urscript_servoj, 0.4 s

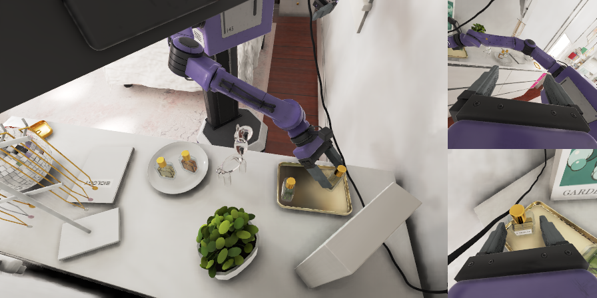R joints 94 25 66 62 53 29 46, 792 -148 53, 80 19 -57, 23 -97 0, 70. L joints 145 95 45 141 154 46 -60, 348 108 291, 10 -99 -7, -93 -11 35, 94. Torso joints 664. Camera 918 -541 619, -53 27 -80, 53 85 -7
servoj([1.6353, 0.4359, 1.1495, 1.0838, 0.9284, 0.5027, 0.7997]) # right
rq_move(66) # right
servoj([2.5241, 1.6664, 0.7932, 2.4569, 2.6915, 0.7960, -1.0546]) # left
rq_move(0) # left
set_torso([0.664])

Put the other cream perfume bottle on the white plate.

servoj([1.6060, 0.3877, 1.1538, 0.9938, 0.9877, 0.4734, 0.7484]) # right
